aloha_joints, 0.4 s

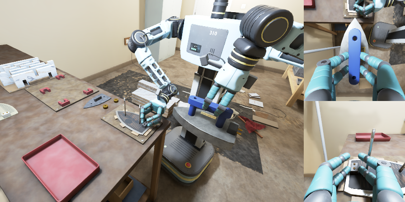R joints 83 8 -135 103 -10 -84 -138, 515 11 42, 95 21 -23, 22 -98 -1, 17, tips 19 -17 131, 19 16 131, -19 17 131, -19 -17 131. L joints 94 60 -76 101 -79 98 -126, 478 254 242, 4 -17 -99, -98 -20 0, 18, tips 19 18 130, 19 -17 130, -19 -17 130, -19 17 130. Torso joints 698. Base. Camera 862 370 491, -60 -57 -57, -71 70 5
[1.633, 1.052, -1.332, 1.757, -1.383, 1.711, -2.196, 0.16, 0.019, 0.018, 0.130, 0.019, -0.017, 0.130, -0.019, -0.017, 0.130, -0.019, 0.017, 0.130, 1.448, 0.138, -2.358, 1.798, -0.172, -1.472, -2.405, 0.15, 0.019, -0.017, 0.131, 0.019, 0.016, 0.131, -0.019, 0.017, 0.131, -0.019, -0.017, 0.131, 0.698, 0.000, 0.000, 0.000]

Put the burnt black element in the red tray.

[1.635, 1.051, -1.331, 1.755, -1.382, 1.713, -2.197, 0.03, 0.019, -0.016, 0.112, 0.019, 0.031, 0.083, -0.019, 0.031, 0.081, -0.019, -0.031, 0.086, 1.404, 0.150, -2.322, 1.770, -0.195, -1.476, -2.439, 0.00, 0.019, -0.007, 0.131, 0.019, 0.008, 0.131, -0.019, 0.016, 0.130, -0.019, -0.016, 0.130, 0.698, 0.000, 0.000, 0.000]
